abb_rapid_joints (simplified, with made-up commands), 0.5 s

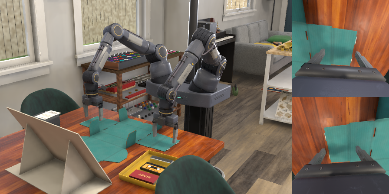R joints 7 59 0 74 -25 48 7, 562 -241 35, 0 3 -100, -6 100 3, 100. L joints 4 56 -2 82 -24 43 16, 536 221 35, 0 -3 -100, -6 100 -3, 100. Torso joints 510. Base. Camera 1763 1095 734, -74 -60 -31, -63 78 0
T_ROB_R: MoveAbsJ [7.1,58.9,-0.1,74.2,-24.7,48.0,6.7], v10, fine, tool0;
T_ROB_R: g_MoveTo 99.6;
T_ROB_L: MoveAbsJ [3.9,56.1,-2.2,82.3,-24.4,42.9,16.5], v10, fine, tool0;
T_ROB_L: g_MoveTo 99.6;
Set_torso [509.7];
Set_base [0.0,0.0,0.0];

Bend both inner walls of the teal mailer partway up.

T_ROB_R: MoveAbsJ [7.2,61.4,-0.6,74.2,-25.2,45.4,7.4], v50, fine, tool0;
T_ROB_L: MoveAbsJ [4.0,59.2,-2.7,81.4,-24.9,40.9,16.7], v50, fine, tool0;
Set_base [-0.2,0.0,0.0];
